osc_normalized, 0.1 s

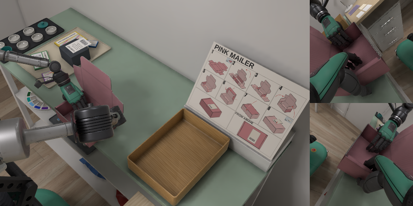R 439 -125 825, -1 -1 -100, 5 100 -1, 4, tips 15 39 122, 21 58 123, 4 59 124, -12 61 120, -27 62 109. L 449 73 815, 0 -2 -100, 7 100 -2, 75, tips 15 -3 125, 21 -92 125, 4 -94 124, -13 -86 121, -28 -88 109. Base. Camera -13 -837 1947, 49 44 -75, 67 -74 0

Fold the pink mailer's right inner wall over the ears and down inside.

[-0.002, -0.003, 0.005, 0.000, 0.000, 0.000, 1.00, 0.006, 0.009, -0.002, -0.002, -0.011, -0.001, -0.001, -0.008, 0.000, 0.000, 0.000, 0.000, 0.000, -0.009, 0.000, 0.000, 0.000, 0.000, 0.000, 0.000, 0.000, -0.50, 0.000, 0.000, 0.000, 0.000, 0.000, 0.000, 0.000, 0.000, 0.000, 0.000, 0.000, 0.000, 0.000, 0.000, 0.000, 0.000, 0.000, 0.000]
